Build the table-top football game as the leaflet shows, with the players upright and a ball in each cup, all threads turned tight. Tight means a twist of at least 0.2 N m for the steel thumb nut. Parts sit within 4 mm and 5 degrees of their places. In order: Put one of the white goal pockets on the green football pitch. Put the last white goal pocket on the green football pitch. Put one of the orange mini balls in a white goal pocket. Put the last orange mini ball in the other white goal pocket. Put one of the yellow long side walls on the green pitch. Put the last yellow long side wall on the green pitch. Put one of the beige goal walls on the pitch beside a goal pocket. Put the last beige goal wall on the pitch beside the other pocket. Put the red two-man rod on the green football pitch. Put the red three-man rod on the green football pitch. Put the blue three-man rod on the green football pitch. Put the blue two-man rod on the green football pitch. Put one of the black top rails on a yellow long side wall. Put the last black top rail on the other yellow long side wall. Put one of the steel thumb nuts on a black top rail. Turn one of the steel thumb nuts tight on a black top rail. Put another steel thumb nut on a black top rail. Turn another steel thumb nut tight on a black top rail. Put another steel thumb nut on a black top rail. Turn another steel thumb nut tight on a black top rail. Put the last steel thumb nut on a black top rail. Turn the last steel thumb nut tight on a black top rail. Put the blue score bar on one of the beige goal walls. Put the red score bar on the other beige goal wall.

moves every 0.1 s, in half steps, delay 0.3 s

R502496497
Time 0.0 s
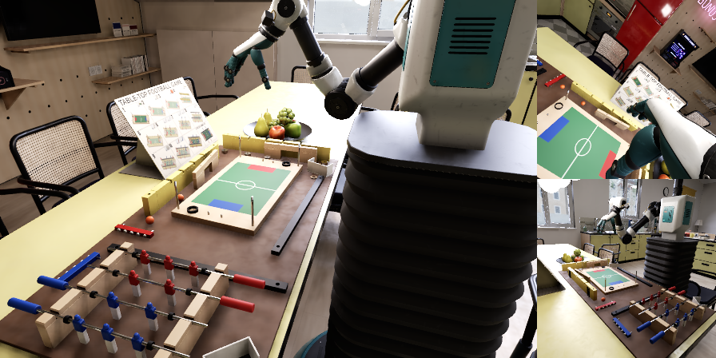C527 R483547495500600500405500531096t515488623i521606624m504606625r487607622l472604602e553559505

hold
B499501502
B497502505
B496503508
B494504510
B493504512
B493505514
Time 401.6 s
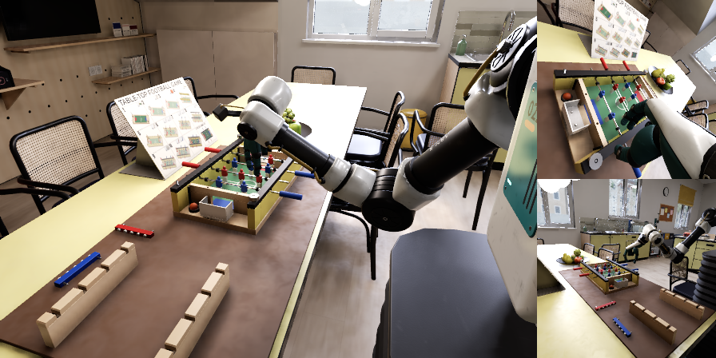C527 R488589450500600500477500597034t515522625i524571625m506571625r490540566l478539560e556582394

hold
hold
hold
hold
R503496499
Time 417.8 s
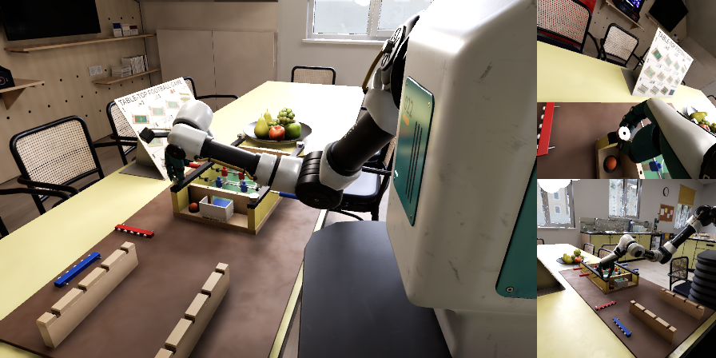C527 R436603459496600503454495589015t514532624i524564625m506562625r490543556l478542551e524578408

R498496495499598497500
R498496495501594498500
R498496495501584498500
R500496496501564498500t503516495i499490497m500493497
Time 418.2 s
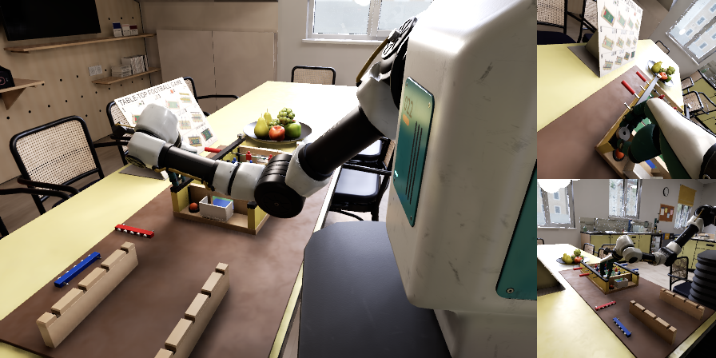C527 R436603458499600504521496598015t514532624i524564625m506562625r490543556l478542551e505575397

R502494497500534500500t501503500i500498500m500499500
Rt500498500i500502500m500502500
R502496497t500496500i499504500m500503500
Rt500493499i499507499m500506499r500499501l500499501
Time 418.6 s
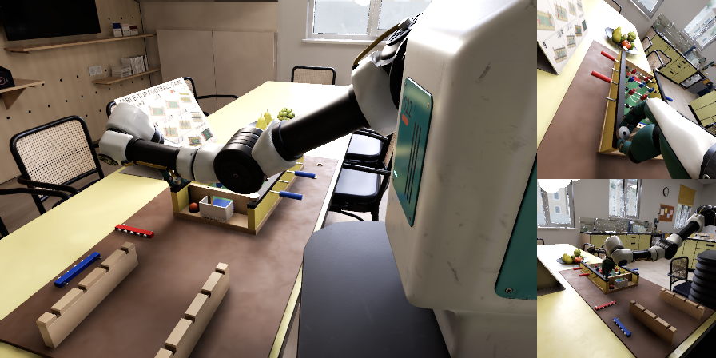C527 R436603458502600505565495576016t514532624i524564625m506562625r490543556l478542551e487561394

Rt501493500i500506500m500506500r500499502
Rt501496500i500502500m500504500r500498506l500499504
Ri500499500r500499504
R503496499500488500500t500497500i500501500m500503500l501499506
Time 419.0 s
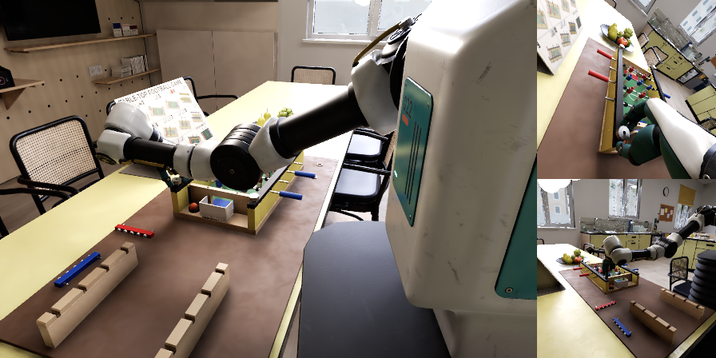C527 R436603458502600505568495573027t514526624i523570625m506567625r490542556l478541551e486559394

R505496503500460500500r500498503l501500503
R507496504500434500500t500496500i500503500m500504500r500498503l500500503
R506496506500418500500t500496500i500504500m500504500r500499503l500500502
R503494506500408500500l501499502
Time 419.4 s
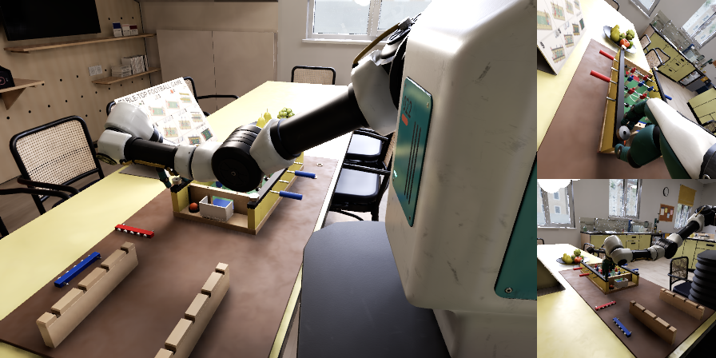C527 R436603458502600505564495577034t515522624i523572625m506571625r490541561l478540557e487560394

R501494507501402498500t500495500i500505500m500505500r500501501
R496494507501400498500t500497500i500503500m500503500r500501501
R493496505500402500500t500494500i500506500m500506500r500501501
R491496504500404500500m500504500
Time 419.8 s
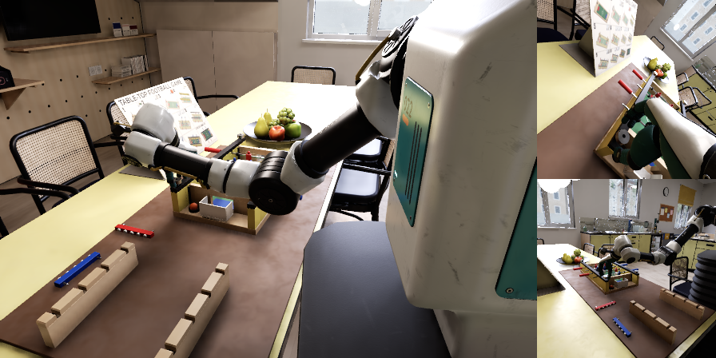C527 R436603460499600505510495599042t515518624i523576625m506576625r490539565l479539559e502574397

R492494502500432500500
R491494504
R484494505499494502500
R472496505
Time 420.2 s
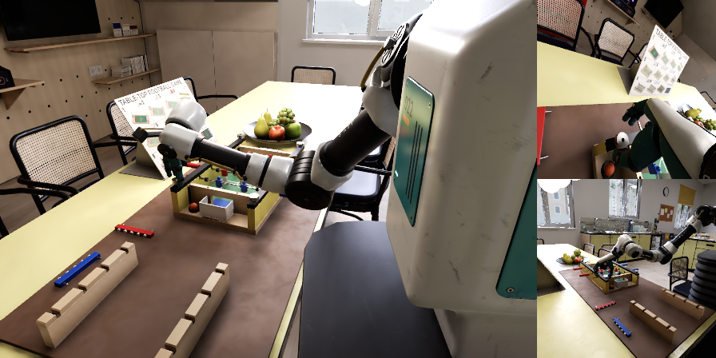C527 R435603461498600504445495584054t515512624i524582625m506582625r490540566l479539560e519577407

R470496509
R474496511
R483496518t501507500
R491496525t500509500
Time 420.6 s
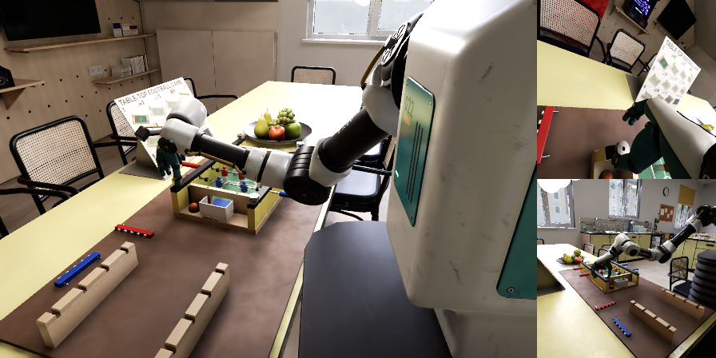C527 R430602462497600503440495580060t514507624i524582625m506582625r490540566l479539560e519576408

R502496529t499510500
R512496527t496509500
R522496522t493506500
R530498512t492502500
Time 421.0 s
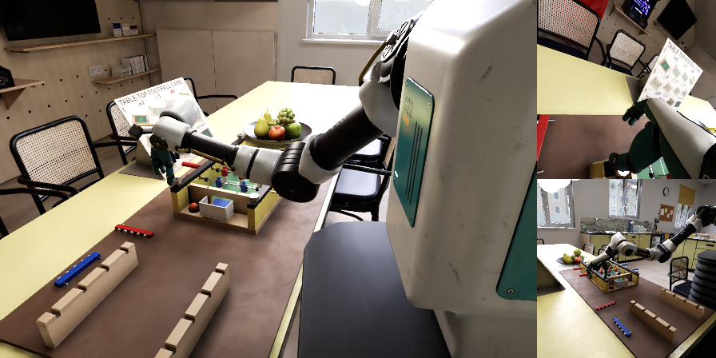C527 R427602465497600503440495580060t519507624i524582625m506582625r490540566l479539560e513573408

R532498500t493498500
R529498489t496496500
R521496479t498494500
R513496473t500494500
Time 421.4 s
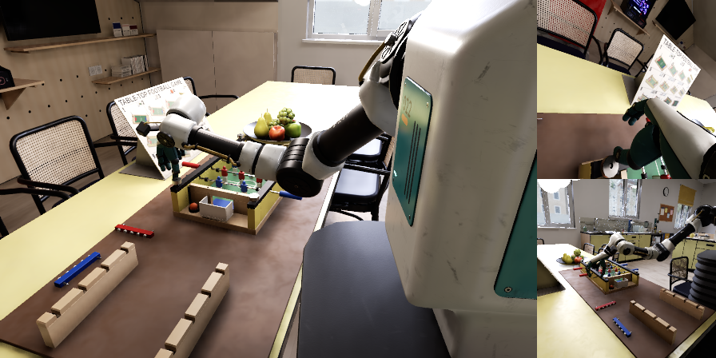C527 R429602470497600504440495580048t515518624i524582625m506582625r490540566l479539560e516572411

R502496471t502494500
R493498471t504493501
R489496478t506494501
Rt508497501
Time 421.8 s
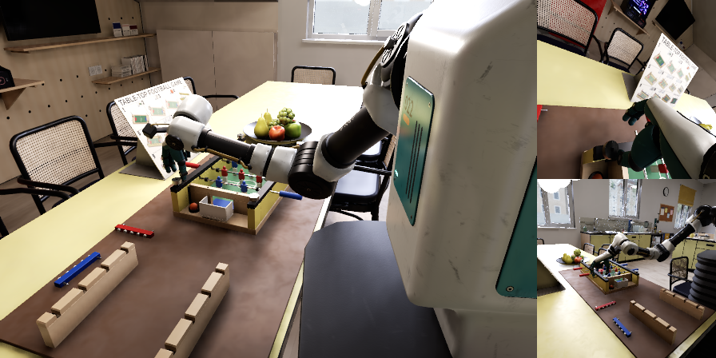C527 R434602467497600504440495580052t509515624i524582625m506582625r490540566l479539560e521574412

Rt508501500
Rt505503500
Rt503504500
Rt501505500
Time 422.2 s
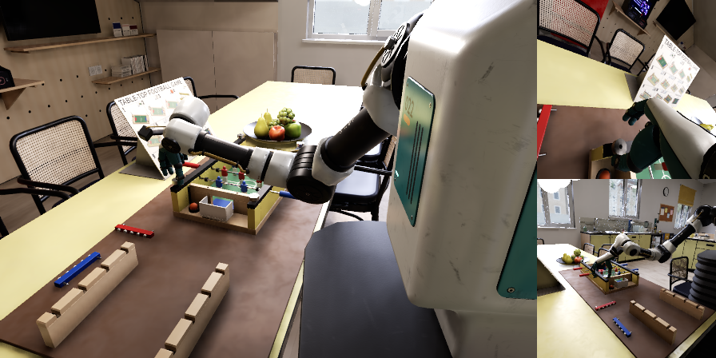C527 R432602463497600504440495580060t515507625i524582625m506582625r490540566l479539560e520576409

hold
R492496498t500506500
R482496495t500507500
R476496498t500508500
R474494506t500509500
R481494517t500510500
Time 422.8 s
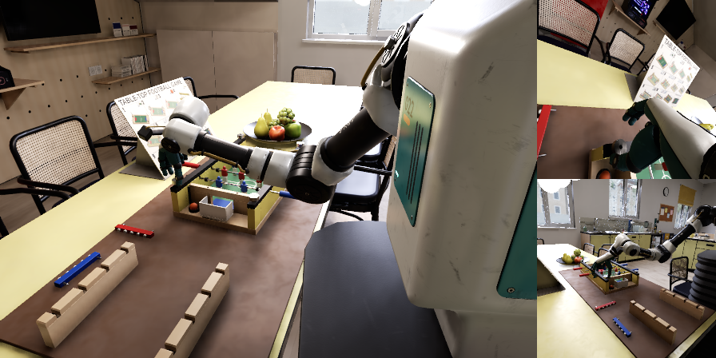C527 R432602463497600504440495580060t516507624i524582625m506582625r490540566l479539560e520575409

R489496524t498511499
R502496529
R512496527t496505499
R522496519t496500500
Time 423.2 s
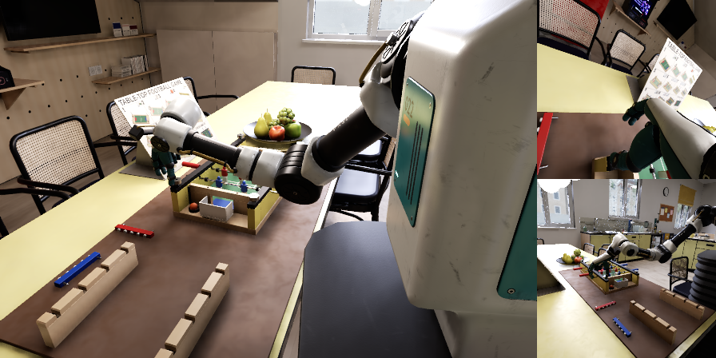C527 R427602464497600503440495580057t518510625i524582625m506582625r490540566l479539560e514574407

R527496508t496498500
R527496497t499495501
R525496489t499493501
R521496479t501491501
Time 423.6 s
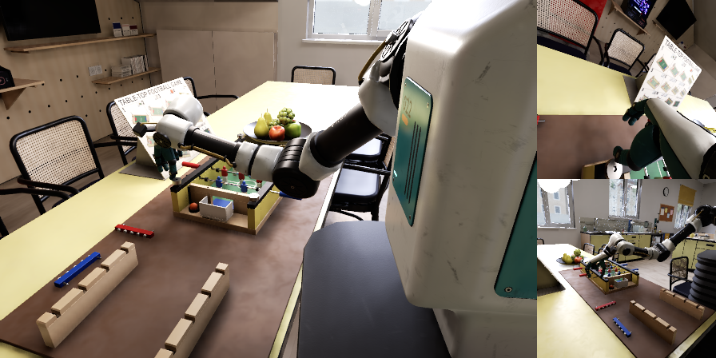C527 R428602470497600504440495580049t515518624i524582625m506582625r490540566l479539560e514572410

R513496473t502491501
R501498469t503490500
R490496469t504492500
R480496475t505495500
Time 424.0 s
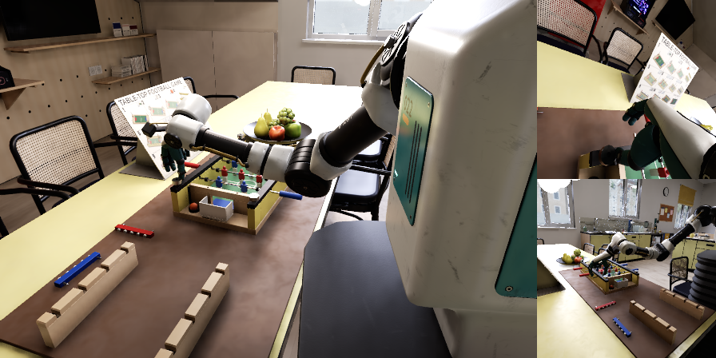C527 R433602469497600504440495580050t512517624i524582625m506582625r490540566l479539560e520573412

R474494485t506499500
R474496497t504502500
R476496507t503504500
R482496515t501505500
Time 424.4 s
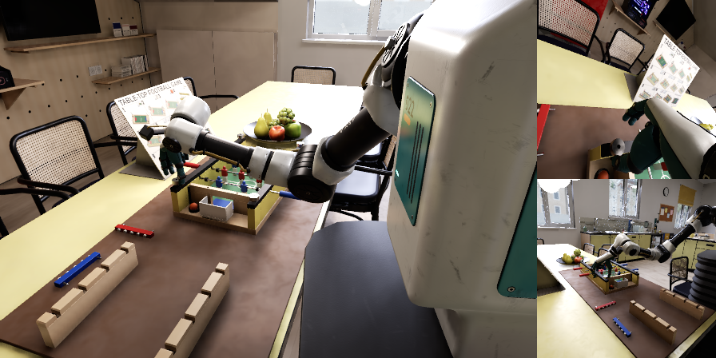C527 R433602464497600504440495580061t513506624i524582625m506582625r490540566l479539560e520575409

R490496522502500501500t499507500
R503496524t497506500
R512496523t496506500
R522496519t493505500
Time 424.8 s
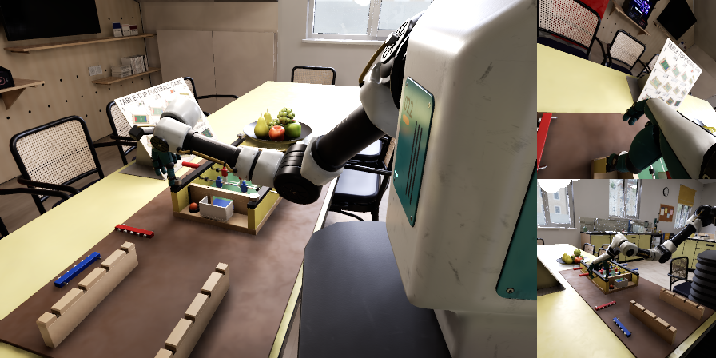C527 R427602464497600503440495580060t519507624i524582625m506582625r490540566l479539560e514574407

R530496512t491502500
R533498502t491499500
R531498490t492495500
R523498479t495493500
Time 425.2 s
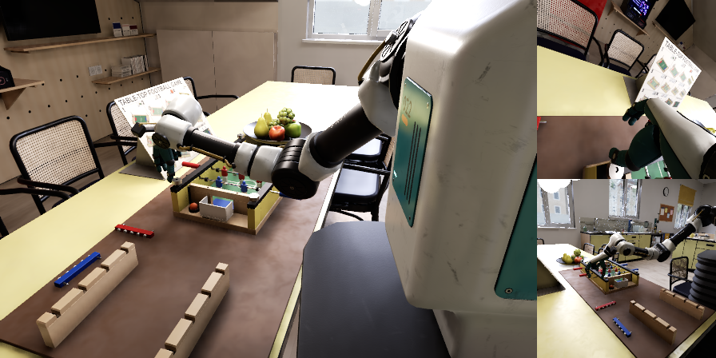C527 R428602469496600504440495580052t521515624i524582625m506582625r490540566l479539560e514572410

R514498471t499494500
R500496470t503496500
R490498472t505497501
R482496479t506499501
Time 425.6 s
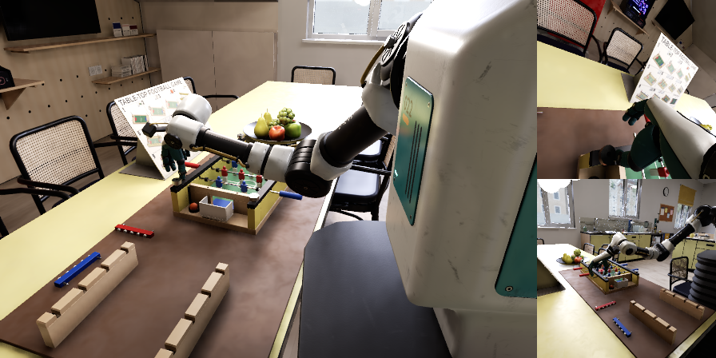C527 R433602469497600504440495580053t511514624i524582625m506582625r490540566l479539560e521574412

R476496485t507501501
R472494496t508504500
R472494505t507506500
R480496516t505509500
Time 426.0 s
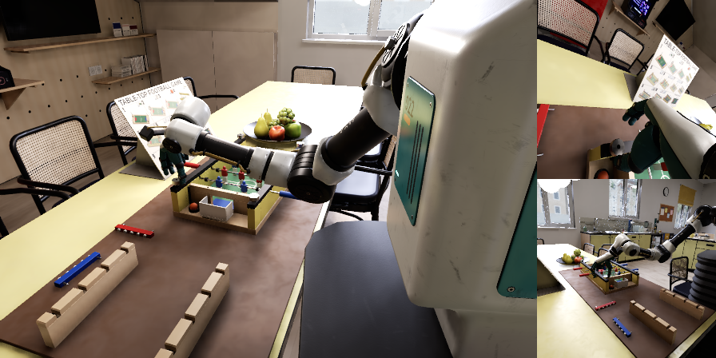C527 R433603464497600504440495580059t509508624i524582625m506582625r490540566l479539560e520575409

R489496524t502509500
R503496527t500506500
R511494525t497504500
R521496516t495501500
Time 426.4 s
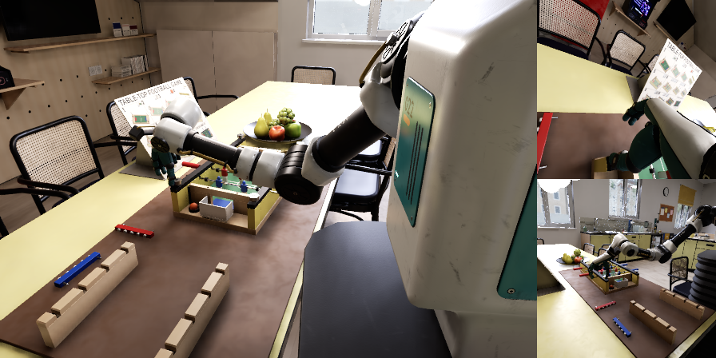C527 R427602464497600504440495580058t519509624i524582625m506582625r490540566l479539560e514574407

R526496510t494499500
R530498500t494496500
R527498488t495494500
R523498479t495492500
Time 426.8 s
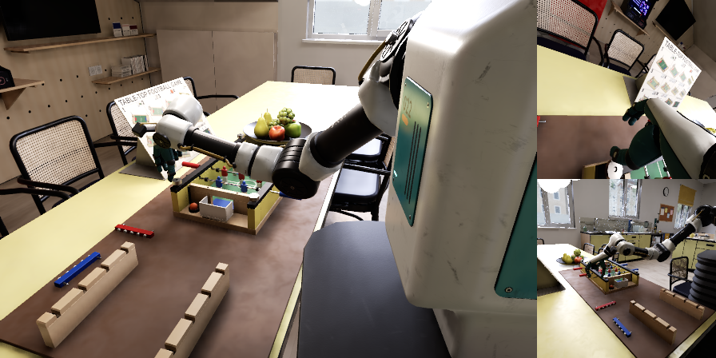C527 R427602469497600504440495580051t521516624i524582625m506582625r490540566l479539560e514572410

R515498469t497490500
R506498464t500489500
R499498461t503491500
R496496470t504495500
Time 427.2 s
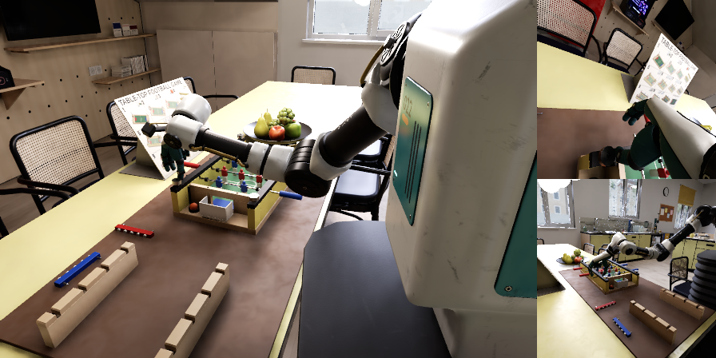C527 R433602469497600505440494580048t514519624i524582625m506582625r490540566l479539560e520573412

Rt504499501
Rt502503501
Rt501504500
Rt500504500
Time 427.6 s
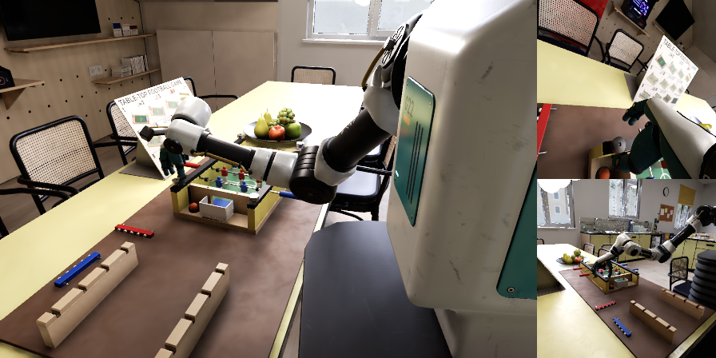C527 R433602462497600504440494580060t513507624i524582625m506582625r490540566l479539560e522576409

R496496495
R482496488
R468496487
R464494503
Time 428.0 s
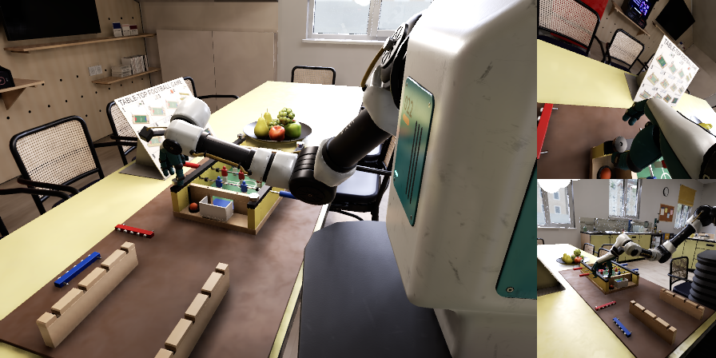C527 R433602462497600504440495580057t515510624i524582625m506582625r490540566l479539560e522576409

R473496519
R490496531
R505496532
R515494531
